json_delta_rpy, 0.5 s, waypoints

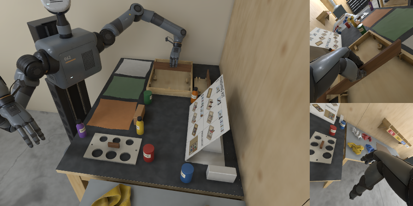R 337 -401 1067, 0 0 -100, 100 0 0, 96, tips 17 -13 122, 29 106 123, 6 107 125, -18 107 121. L 316 626 917, -5 0 -100, -46 89 3, 2, tips 17 -36 124, 24 -54 125, 6 -54 124, -13 -54 121. Base. Camera 1054 -528 1679, -47 61 -64, 78 62 1

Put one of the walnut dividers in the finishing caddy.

{"right": {"position": {"x": 0.2, "y": -0.3, "z": -0.2}}, "left": {"position": {"x": 0.1, "y": -0.5, "z": -10.2}, "rotation": {"roll": 0.4, "pitch": -0.2, "yaw": 0.0}, "grip": 0.00, "thumb": {"thumb_x": 4.6, "thumb_y": -28.0, "thumb_z": -12.0}, "index": {"index_x": -2.0, "index_y": 21.0, "index_z": -10.0}, "middle": {"middle_x": 0.0, "middle_y": 5.0, "middle_z": -2.0}, "ring": {"ring_x": 0.0, "ring_y": 3.2, "ring_z": -1.3}}, "base": {"forward": 0.2, "left": 0.0, "turn_left": 0.0}}
